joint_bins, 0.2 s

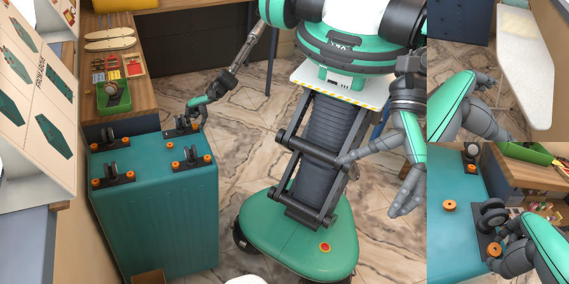R joints -58 26 16 126 -15 -53 105, 197 -435 732, 24 7 -97, 29 -96 1, 16, tips 14 25 124, 15 67 126, 6 44 72, -10 40 64, -21 39 58. L joints 70 66 -57 135 -136 97 -34, 483 211 1109, 59 -40 -70, -36 -91 21, 96, tips 15 12 123, 21 -106 124, 4 -106 125, -13 -107 122, -28 -104 102. Torso joints 298. Base. Camera 944 232 1568, -58 -45 -68, -60 80 -2

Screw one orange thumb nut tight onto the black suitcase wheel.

126 129 130 128 131 131 126 23 128 131 128 128 126 128 128 128 128 128 128 128 128 128 129 128 128 128 129 128 128 128 255 128 128 128 128 128 128 128 128 128 128 128 128 128 128 128 128 128 128 128
